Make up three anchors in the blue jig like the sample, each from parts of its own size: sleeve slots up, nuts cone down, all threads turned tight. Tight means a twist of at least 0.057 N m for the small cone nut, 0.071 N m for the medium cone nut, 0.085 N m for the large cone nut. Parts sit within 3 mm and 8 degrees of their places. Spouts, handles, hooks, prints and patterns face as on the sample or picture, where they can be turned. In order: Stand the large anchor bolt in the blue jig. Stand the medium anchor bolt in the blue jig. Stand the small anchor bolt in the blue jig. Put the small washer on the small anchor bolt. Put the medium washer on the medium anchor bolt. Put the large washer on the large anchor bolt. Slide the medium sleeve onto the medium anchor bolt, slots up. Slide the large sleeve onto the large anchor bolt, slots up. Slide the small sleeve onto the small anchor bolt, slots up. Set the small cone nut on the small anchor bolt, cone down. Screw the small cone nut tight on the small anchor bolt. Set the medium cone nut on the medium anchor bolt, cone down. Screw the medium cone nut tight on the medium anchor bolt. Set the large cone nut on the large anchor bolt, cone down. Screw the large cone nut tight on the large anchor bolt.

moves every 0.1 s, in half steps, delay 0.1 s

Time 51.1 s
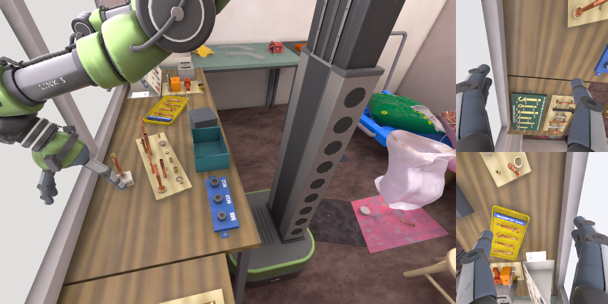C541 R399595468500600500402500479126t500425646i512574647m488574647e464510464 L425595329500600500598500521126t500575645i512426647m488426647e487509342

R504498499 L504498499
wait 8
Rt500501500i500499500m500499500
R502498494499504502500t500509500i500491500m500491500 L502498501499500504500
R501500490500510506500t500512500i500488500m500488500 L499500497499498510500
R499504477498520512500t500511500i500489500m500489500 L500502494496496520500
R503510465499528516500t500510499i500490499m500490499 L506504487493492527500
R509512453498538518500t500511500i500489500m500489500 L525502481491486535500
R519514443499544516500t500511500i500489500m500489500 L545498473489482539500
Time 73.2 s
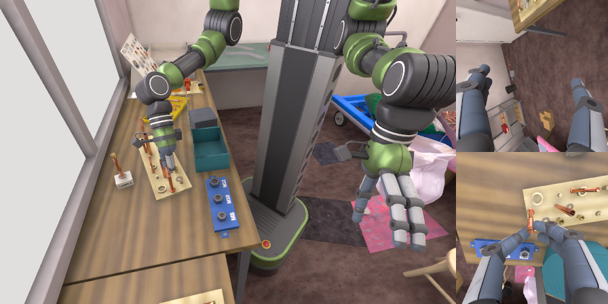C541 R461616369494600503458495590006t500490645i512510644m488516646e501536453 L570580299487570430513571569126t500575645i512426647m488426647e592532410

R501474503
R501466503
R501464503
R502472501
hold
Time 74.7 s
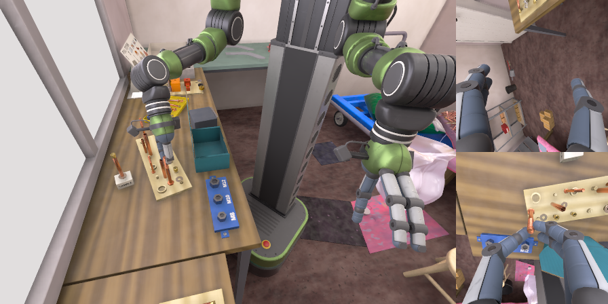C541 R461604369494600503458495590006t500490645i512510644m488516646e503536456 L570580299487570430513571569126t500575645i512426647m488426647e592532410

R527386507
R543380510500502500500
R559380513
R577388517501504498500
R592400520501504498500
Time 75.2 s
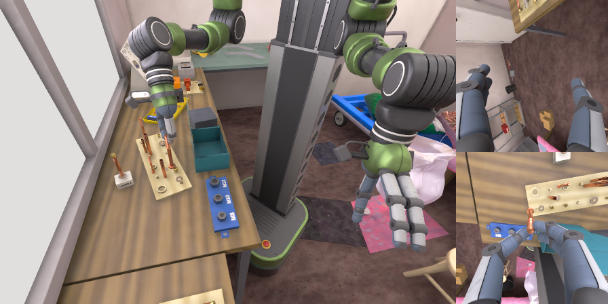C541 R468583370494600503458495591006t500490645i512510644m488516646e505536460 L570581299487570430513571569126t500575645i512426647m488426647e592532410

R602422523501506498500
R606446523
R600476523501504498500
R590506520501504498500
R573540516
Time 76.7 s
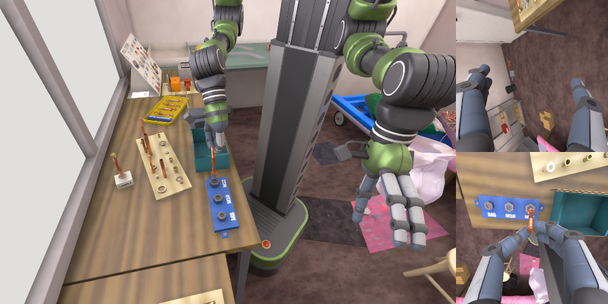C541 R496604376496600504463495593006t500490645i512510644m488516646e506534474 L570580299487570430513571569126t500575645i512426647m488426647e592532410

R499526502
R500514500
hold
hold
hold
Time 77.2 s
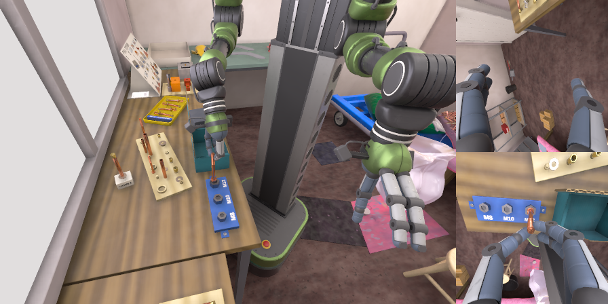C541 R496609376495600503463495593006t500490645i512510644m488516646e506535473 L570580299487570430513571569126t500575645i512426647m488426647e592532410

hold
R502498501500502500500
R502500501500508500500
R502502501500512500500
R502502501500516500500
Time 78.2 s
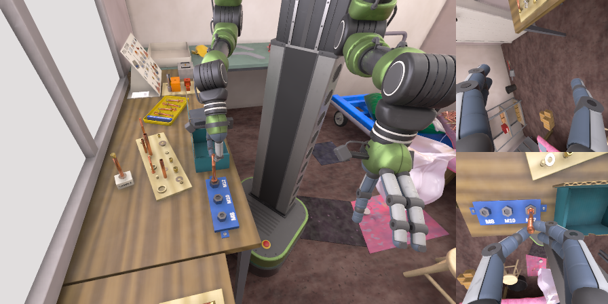C541 R496610375496600504475495597006t500490645i512510644m488516646e505535474 L570580299487570430513571569126t500575645i512426647m488426647e592532410

R502508501500502500500
R500512500
R499514502
R499514502
hold
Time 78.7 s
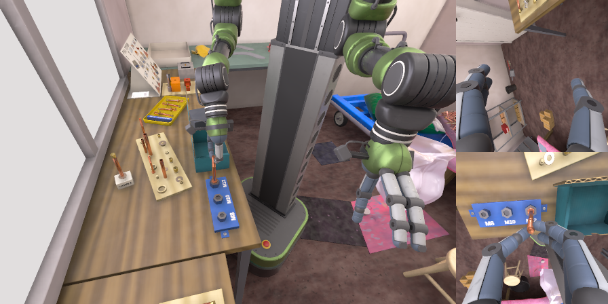C541 R497612375496600504476495597006t500490645i512510644m488516646e505535473 L570580299487570430513571569126t500575645i512426647m488426647e592532410

hold
hold
Rt500499500i500494498
Ri500498499
Ri500501500
Rt500499500i500503500m500502500
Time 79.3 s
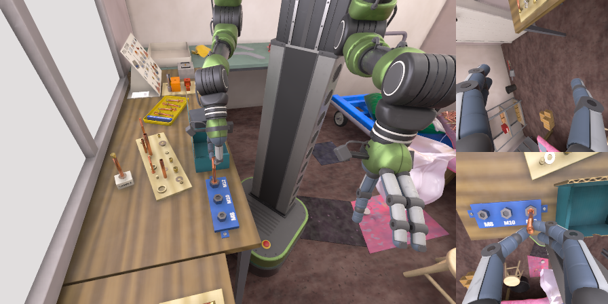C541 R497613375496600504476495597008t500488646i512509644m488516646e505535473 L570580299487570430513571569126t500575645i512426647m488426647e592532410

Rt500498500i500504500m500504500
Rt500496500i500504500m500505500
Ri500504500m500503500
Rt500496500m500499500
hold
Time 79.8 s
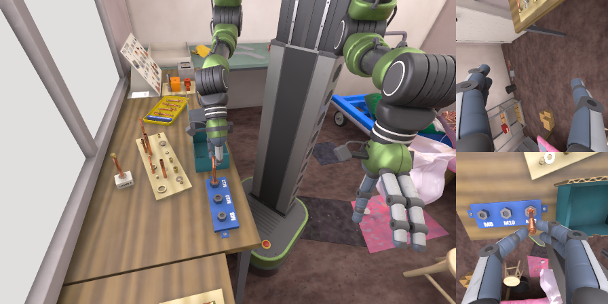C541 R496613375496600504476495597016t500485645i512515644m488520646e505535473 L570580299487570430513571569126t500575645i512426647m488426647e592532410

Rt500497500i500500501
Ri500501501
Rt500498500i500502502
R499498502
R499488502i500502501
R499474502
R496446501
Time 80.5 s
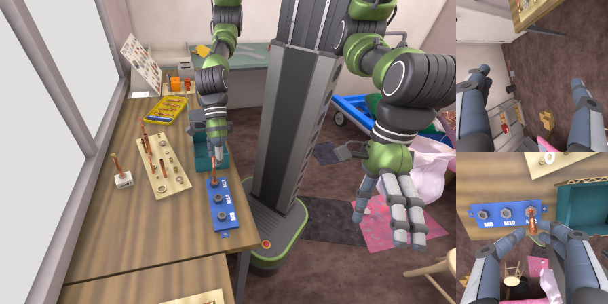C541 R496612375496600504476495597020t500481646i512518646m488518646e505535473 L570580299487570430513571569126t500575645i512426647m488426647e592532410

R489420501
R465412499
R434420497
R398442498502500501500
R372460499
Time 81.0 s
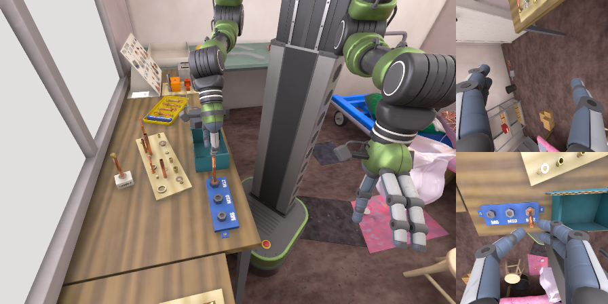C541 R490599375496600504476495597021t500481646i512518646m488518646e507535473 L570580299487570430513571569126t500575645i512426647m488426647e592532410

R360480517
R358494539502500501500
R370508568
R384518594
R398526611
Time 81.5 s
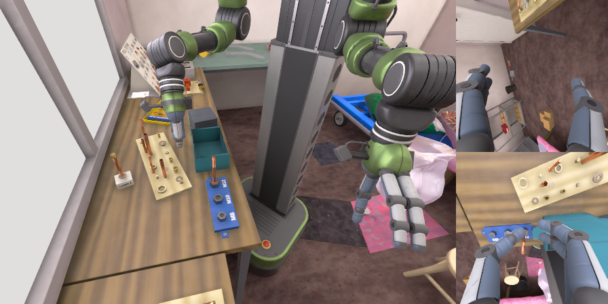C541 R464596381496600505476494597021t500481646i512518646m488518646e511535467 L570581299487571430513571569126t500575645i512426647m488426647e592532410

R406532618
R411534622
R411536622
R411536622
R411536622
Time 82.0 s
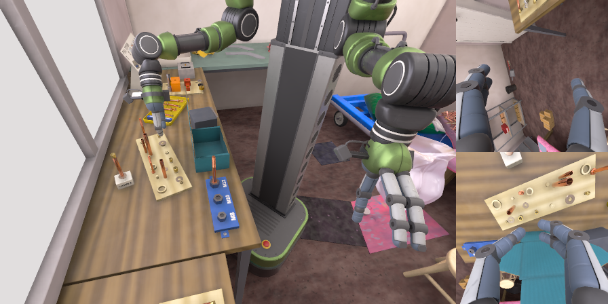C541 R446602403496600504476495597021t500481646i512518646m488518646e516535463 L570580300487570430513571569126t500575645i512426647m488426647e592532410

R410532624
R410530624
R408526625
R408524623502502501500
R413520616
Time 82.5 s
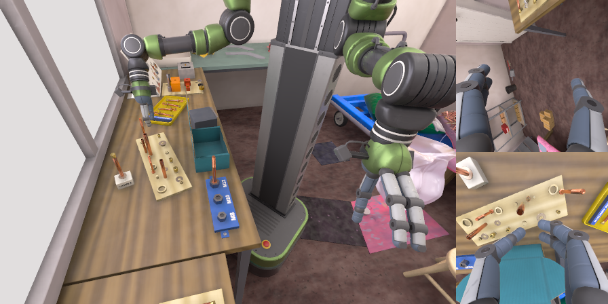C541 R428608426496600504476495597021t500481646i512518646m488518646e508536456 L570580299487570430513571569126t500575645i512426647m488426647e592532410

R423518605
R442520578
R464524551
R483520526
hold
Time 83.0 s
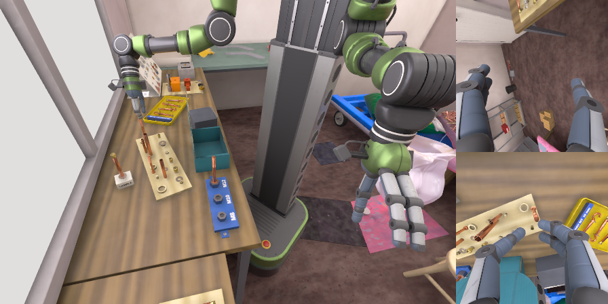C541 R416613443496600504477495597021t500481646i512518646m488518646e497536456 L569580300487570430513571569126t500575645i512426647m488426647e592532410

hold
hold
R502500501
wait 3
R502506501
R502514501
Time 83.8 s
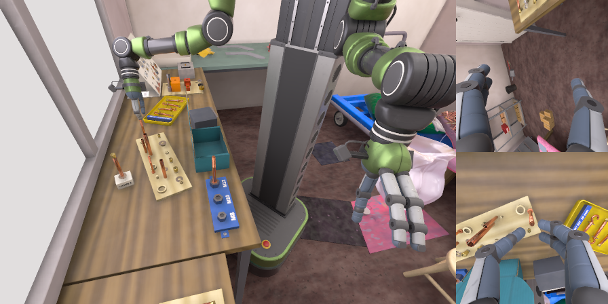C541 R415614443496600505477494597021t500481646i512518646m488518646e497536456 L569580300487570430513571569126t500575645i512426647m488426647e592532410

R502526501499500502500
R502536501
R502536501
R502530501
R501518503
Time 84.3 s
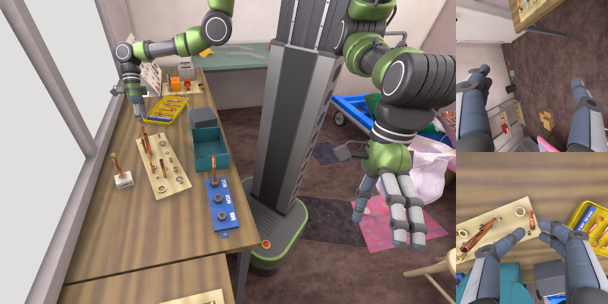C541 R415619443495600505477494597021t500481646i512518646m488518646e496536456 L569580300487570430513571569126t500575645i512426647m488426647e592532410

hold
hold
R502500501
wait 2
Rt500504501i500492497
hold
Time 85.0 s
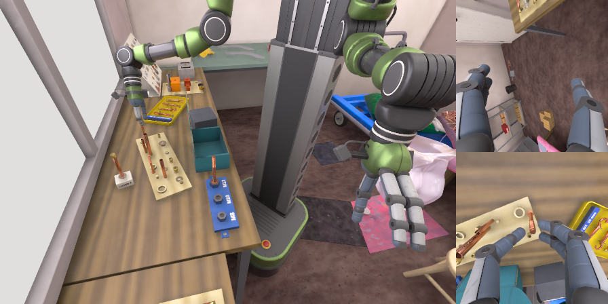C541 R415621443495600505477494597021t500481646i512518646m488518646e495536456 L569580299487570430513571569126t500575645i512426647m488426647e592532410

Rt500505501i500492497
Rt500506500i500493498
Rt500507499i500494498
Ri500494499
Rt500506498i500494498
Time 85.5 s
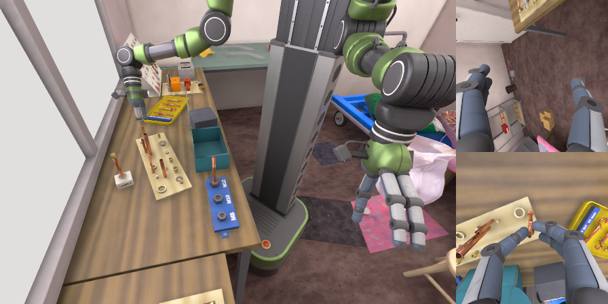C541 R415621443495600505477494597008t500488646i512508643m488518646e495536456 L569580300487570430513571569126t500575645i512426647m488426647e592532410

Rt500507497
Rt500509497
Rt500510496
hold
Rt500509496
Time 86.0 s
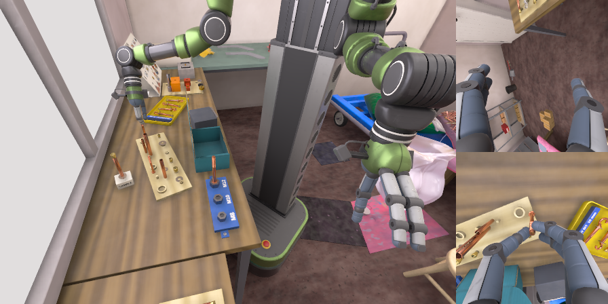C541 R415621443495600505477494597006t500491646i512509644m488518646e495536456 L569580300487570430513571569126t500575645i512426647m488426647e592532410

hold
hold
R502488501
R502476501
R502466501
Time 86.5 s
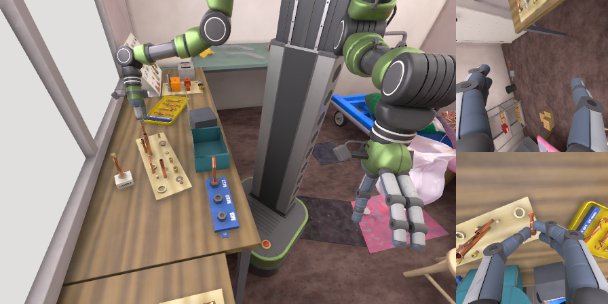C541 R415621443495600505477494597005t500492645i512509644m488518646e496536456 L569580300487570430513571569126t500575645i512426647m488426647e592532410

R502464501
R502472501
hold
hold
hold
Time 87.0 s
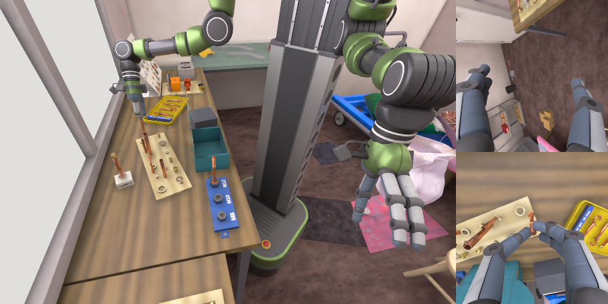C541 R415615443495600505477494597005t500492645i512509644m488518646e497536456 L569580299487570430513571569126t500575645i512426647m488426647e592532410

hold
R502494501
R503490499
R509482492
R516478484500498500500
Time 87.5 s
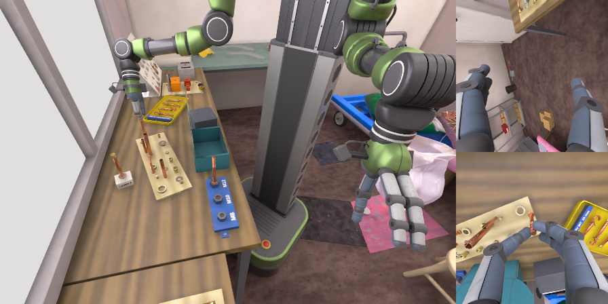C541 R415615443495600505477494597005t500492645i512509644m488518646e497536456 L569580300487570430513571569126t500575645i512426647m488426647e592532410

R527472469500496500500
R539470454500494500500
R555472436500492500500
R567474419500490500500
R579478402498488499500
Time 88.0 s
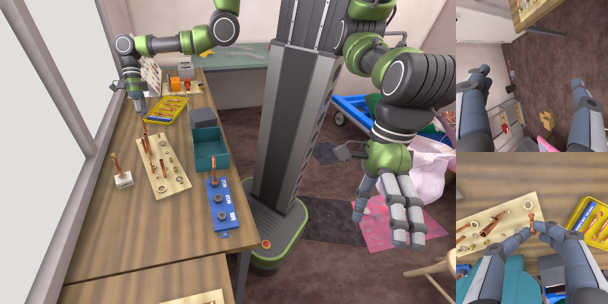C541 R421610436495600505474494596005t500492645i512509644m488518646e505536456 L569580300487570430513571569126t500575645i512426647m488426647e592532410

R587480392497488501500
R592482387497488501500
R595484386497488501500
R595486386498486499500
R595486384498486499500
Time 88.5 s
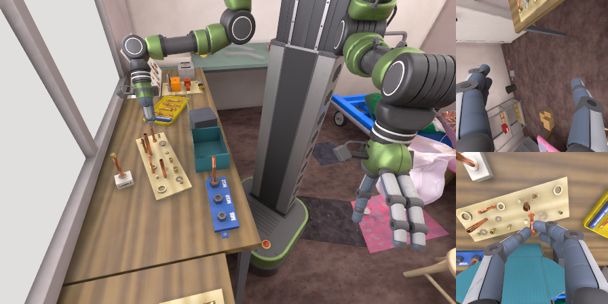C541 R438606415494600504466494594005t500492645i512509644m488518646e515535461 L570580299487570430513571569126t500575645i512426647m488426647e592532410

R595486384498486499500
R595486384498488499500
R595486384498488499500
R594484382498486499500
R594484382496486501500
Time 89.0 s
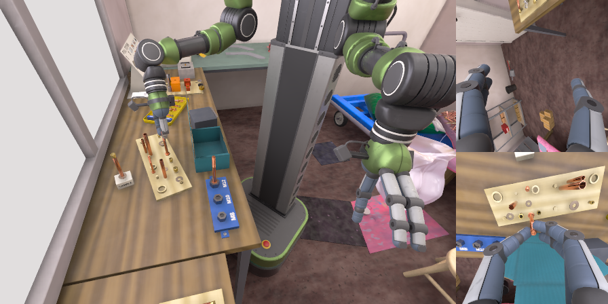C541 R456604392493600504458493591005t500492645i512509644m488518646e513535466 L570580299487570430513571569126t500575645i512426647m488426647e592532410

R594484382496486499500
R595486384496486499500
R597484385498486499500
R602486397498488499500
R606486411498488499500
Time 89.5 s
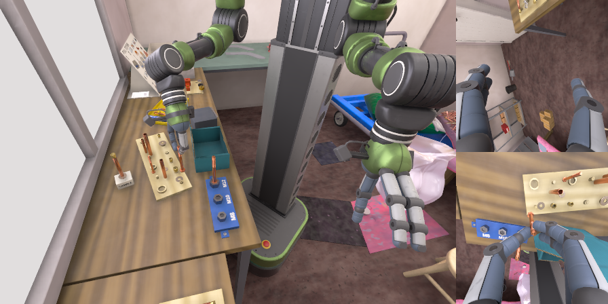C541 R474601370493600503450494586005t500492645i512509644m488518646e505536460 L570580299487570430513571569126t500575645i512426647m488426647e592532410

R605492432498488499500
R602500452498488499500
R593518474498490499500
R581534491498492499500
R563550502498494499500
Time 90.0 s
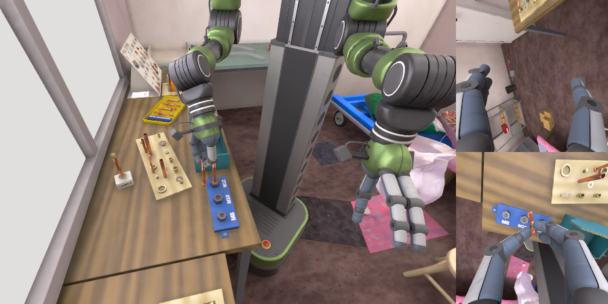C541 R493602358492600502444494582005t500492645i512509644m488518646e503536456 L570581299487571430513571569126t500575645i512426647m488426647e592532410

R544558506
R525560506
R513554504498498499500
R506542502
R502528501
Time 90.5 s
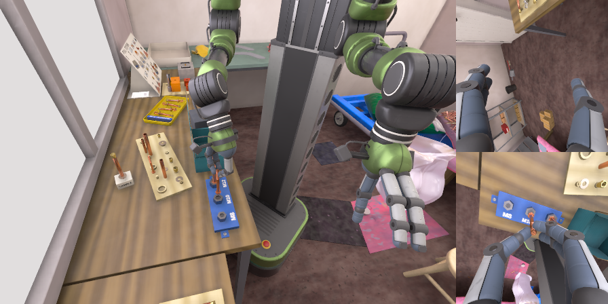C541 R500612359493600501442495581005t500492645i512509644m488518646e503536456 L570580299487570430513571569126t500575645i512426647m488426647e592532410

hold
hold
hold
R501500503
hold
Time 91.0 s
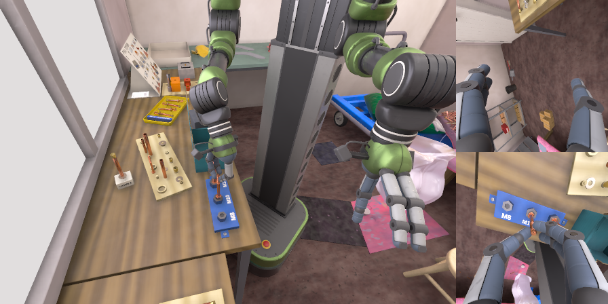C541 R500615359493600500441495581005t500492645i512509644m488518646e503536455 L570581299487570430513571569126t500575645i512426647m488426647e592532410

hold
hold
R499500504
R499502504500498500500
R497502503
R499502504
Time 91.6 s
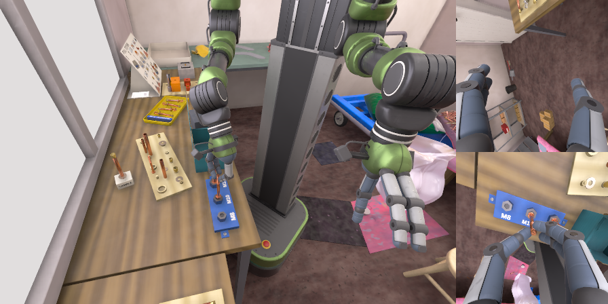C541 R500616359493600501441495581005t500492645i512509644m488518646e503536456 L570580299487570430513571569126t500575645i512426647m488426647e592532410

R499502502
R499504502
R499508502
R499510502
R501514503
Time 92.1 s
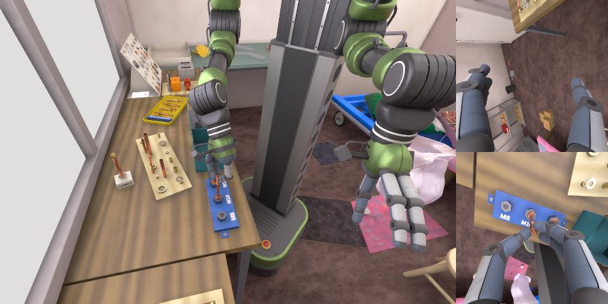C541 R499617359493600500441495580005t500492645i512509644m488518646e503536455 L570580299487570430513571569126t500575645i512426647m488426647e592532410

R501512503
hold
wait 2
R501498503
hold
hold
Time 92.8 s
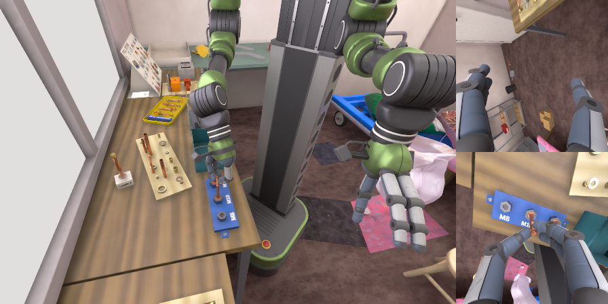C541 R500618359493600500441495580005t500492645i512510644m488518646e503536455 L570581299487570430513571569126t500575645i512426647m488426647e592532410

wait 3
Rt500499500i500496498
Rt500499500i500499500
Rt500499500i500501500m500502500
Rt500499499i500503500m500503500
Rt500497499i500505500m500505500
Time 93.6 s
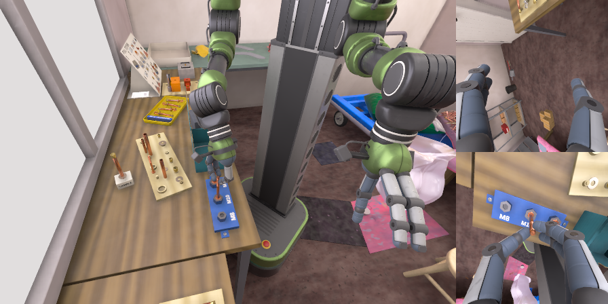C541 R500618359493600500441495580008t500490646i512510644m488519646e503536455 L570580299487570430513571569126t500575645i512426647m488426647e592532410

Rm500502500
Rt500498500m500498500
Rt500494500i500502501m500496500
Rt500495501i500502502m500496500
Ri500502502
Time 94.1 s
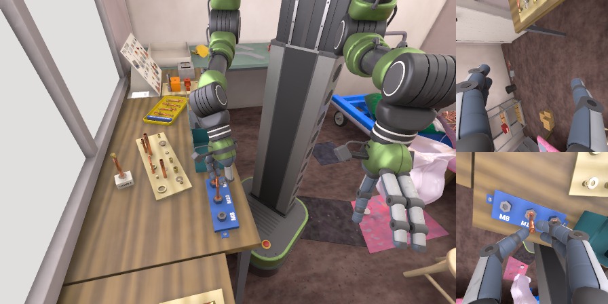C541 R500618359493600501441495580015t500485645i512515644m488519646e503536455 L570580299487570430513571569126t500575645i512426647m488426647e592532410

Rt500498501i500502502
hold
R501494503t500499500
R501484503
R501466503
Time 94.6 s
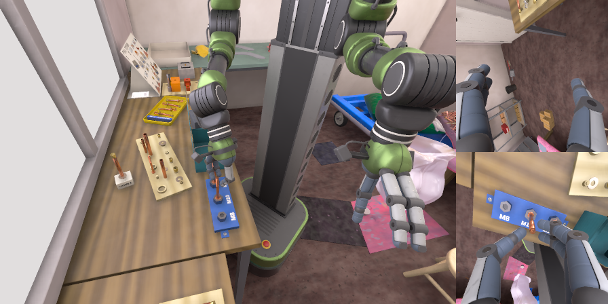C541 R500618359493600500441495580019t500482646i512517647m488517646e503536455 L570581299487570430513571569126t500575645i512426647m488426647e592532410

R497444501
R485438499
R461448497500502500500
R432472501502506501500
R401494505502508501500
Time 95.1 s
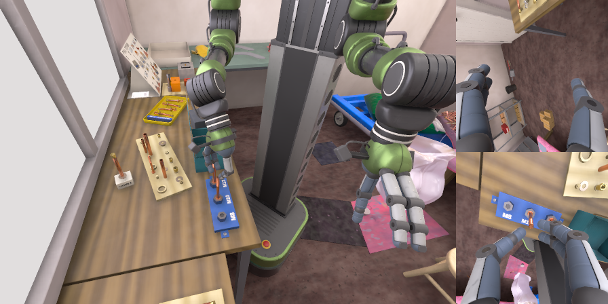C541 R497609359493600500441495581019t500481646i512517647m488517646e503536456 L570580299487570430513571569126t500575645i512426647m488426647e592532410

R382508520502510501500
R374516542501510498500
R376520562500510500500
R381522578502510501500
R384522584502510501500
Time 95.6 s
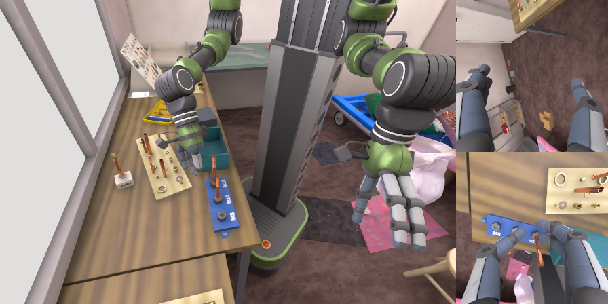C541 R474610364494600502446495584019t500481646i512517647m488517646e503536456 L570581299487571430513571569126t500575645i512426647m488426647e592532410

R383520585502510501500
R383520585502510501500
R383520585502510501500
R388520583502510501500
R398518573502510501500
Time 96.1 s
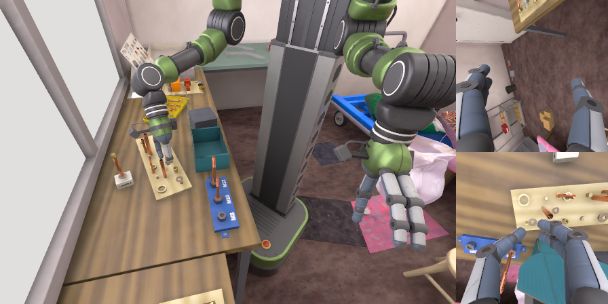C541 R452615381495600503452495587019t500481646i512517647m488517646e503536455 L570580299487570430513571569126t500575645i512426647m488426647e592532410

R417518561
R443518544
R466516527
R485510514
hold
